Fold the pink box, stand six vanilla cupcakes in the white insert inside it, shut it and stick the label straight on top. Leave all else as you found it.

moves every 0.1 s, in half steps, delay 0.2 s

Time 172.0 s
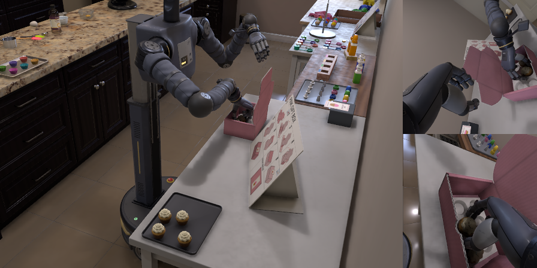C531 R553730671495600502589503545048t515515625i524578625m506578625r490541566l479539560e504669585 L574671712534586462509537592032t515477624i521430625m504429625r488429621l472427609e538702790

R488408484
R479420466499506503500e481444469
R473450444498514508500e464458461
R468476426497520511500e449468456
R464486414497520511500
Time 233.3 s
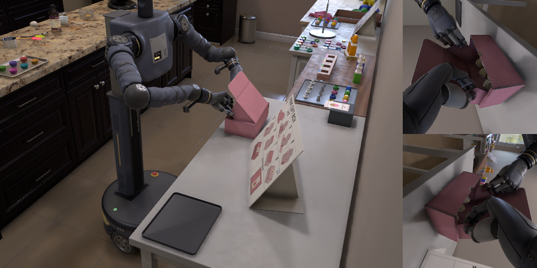C531 R539715651582550472533500594000t515541623i523554624m506553624r490543556l478542551e442670584 L559710695574560470537500593000t515459623i523447624m506447624r490457556l478458551e511700806

L496518501496502488500
Rt502521490i499486493m499493497
Rt501515494i500488495m499496499 L502504499
hold
Rm499496498
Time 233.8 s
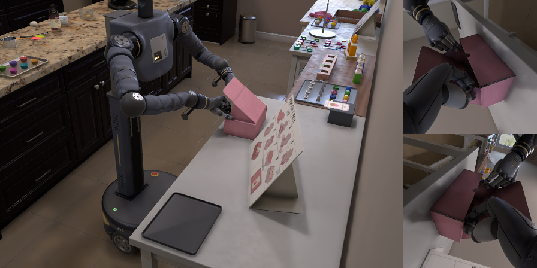C531 R539717651583547471532501595000t515542623i521554624m507554624r490543556l478542551e441671584 L557715696582546465539500592000t515459623i523447624m505447624r490457556l478458551e504701809

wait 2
R502502499
hold
Li497513494m500507497
Rt502516493i497488494
hold
Lt501481491i499510495m500506497
Lt500493497i500504498m500502499
Lt500501500i500499500m500499500
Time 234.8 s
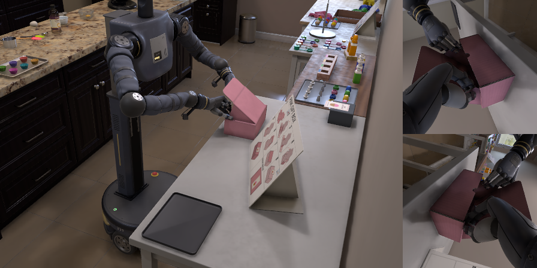C531 R539717651583547471533501595000t515541623i523553624m506554624r490543556l478542551e441671584 L557716696581546465539500592000t515459623i522447624m506447624r490457556l478458551e504701809

L502504499t500502500i500497500m500498500
L497502502t501500500i500499500m500499500
L479492512501504502500t501500500i500498500m500498500
Rt503518493i497487494 L465480523501504504500t501506500i500493501m500493501r500501501l500501501
R502500499500500500500t503521491i497485493m500494498 L479476542504496509500t500510500i501492501m500491501r500500503l500500503
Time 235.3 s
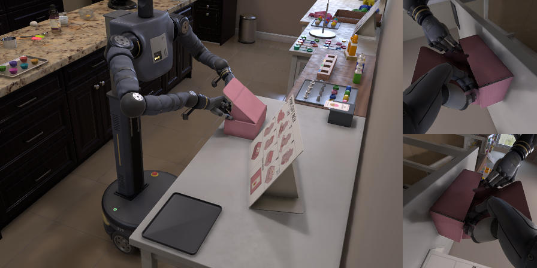C531 R539717651583547471533500595000t515541623i523553624m506554624r490543556l478542551e441671584 L556716697581547465539500592003t515463624i522445624m506445624r490457556l478458551e504701809

Rt503519492i498486493m500495498 L506480560508484511500t500506501i501495501m500495501r500501504l500501504
Rt503516494i499487494m500496499 L528484566510478515500t500508501i501493501m500493501r500503505l501502506e494462533
L537484562510476517500t500504500r500503504
Rt503519492i496486493m500495498 L544478530504480519500t500506500i500493500m501493500r500502504l501500502
Rt503522490i496484492m499494497 L550472494498484518500t500503500i500498500m501497500r500500502l500500502
